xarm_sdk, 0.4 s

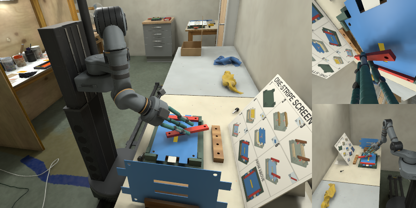R 543 -250 83, 71 31 -63, -58 -26 -77, 30. Base. Camera 583 -860 572, -22 83 -52, 97 22 -7
arm.set_servo_cartesian([542.7, -249.6, 82.8, -129.4, -0.1, -66.1])
arm.set_gripper_position(201)
base.move(0.0, 0.0, 0.0)

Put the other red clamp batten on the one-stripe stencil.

arm.set_servo_cartesian([505.9, -342.1, 80.0, -129.7, -0.1, -85.6])
arm.set_gripper_position(137)
